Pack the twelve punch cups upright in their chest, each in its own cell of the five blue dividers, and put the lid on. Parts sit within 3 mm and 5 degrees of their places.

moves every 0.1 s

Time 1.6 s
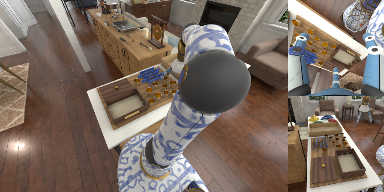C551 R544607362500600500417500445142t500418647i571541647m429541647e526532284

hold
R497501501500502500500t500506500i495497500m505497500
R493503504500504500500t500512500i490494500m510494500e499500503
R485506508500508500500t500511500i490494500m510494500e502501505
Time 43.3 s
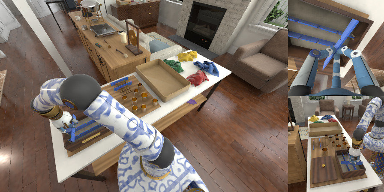C551 R391661323498600504405500468000t500492645i506505644m496505645e458556300

R500505500500494500500
R501503500500493500500
R501503500500493500500
R501503500500493500500
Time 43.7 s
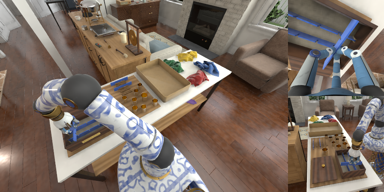C551 R391663323498600504409500459000t500492645i506505644m496505645e458557301

R500503500500493500500
R500503500500493500500
R500504500500494500500
R501505500500495500500
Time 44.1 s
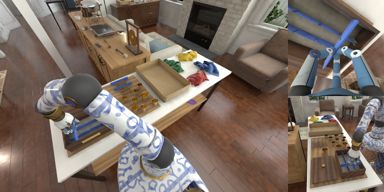C551 R391665323498600503413500450000t500492645i506505644m496505645e458558302

R501507500500497500500
R500509500
R500510500
R500508500
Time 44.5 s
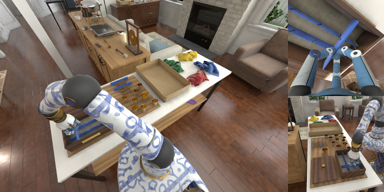C551 R391668323498600503415500447000t500492645i506505644m496505645e457559303

R500505500
R500502500500499500500
hold
hold
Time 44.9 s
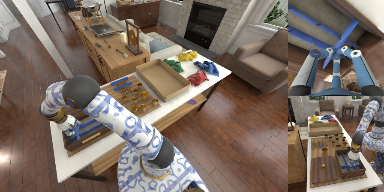C551 R391670323498600503415500447000t500492645i506505644m496505645e456560303

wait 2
R500502500
R500504500
R500507500
R500510500
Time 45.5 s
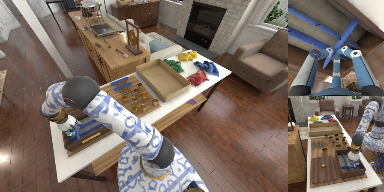C551 R391672323498600503415500447000t500492645i506505644m496505645e455561304

R500511500
R501511500
R501507500
R500502500501501501500
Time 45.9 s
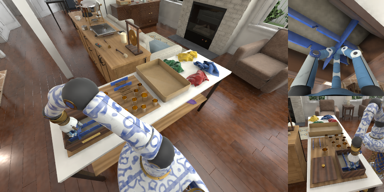C551 R391676323498600503415500447000t500492645i506505644m496505645e454563304

hold
R500499500500500500500
hold
hold
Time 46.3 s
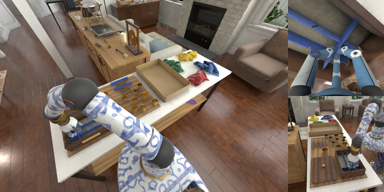C551 R391676323497600504415500447000t500492645i506505644m496505645e454563304

Rt500524484i474483477m526483475
Rt500509496i490494494m510493493
Rt500499500i501500500m499500500
Rt500499500i501501500m499500500
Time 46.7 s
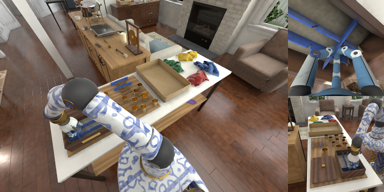C551 R391676323497600504415500447002t500490646i507506644m495506646e454563304

R500499500t500499499i501501499m499501499
R500497500t500499499i501501499m499501499
R501490500t500495499i505502500m494503500
R502483502500501500500t500488500i511505502m488505501
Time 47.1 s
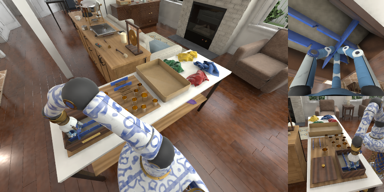C551 R391674323497600504415500447008t500487646i509507644m492507645e455562304

R508477513500506500500t500490501i510504502
R515473526500511500500m492503501
R521477537500515501500i503501501
R524484543500518501500
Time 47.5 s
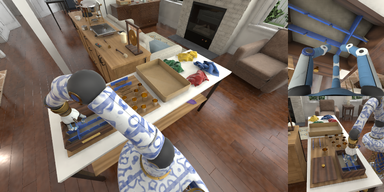C551 R397664334497600504408499461028t500477646i519511646m481512646e461556306

R525490546499519501500m499500500
R526493546499519501500i501500500
R526495546500518501500
R526496545500518500500
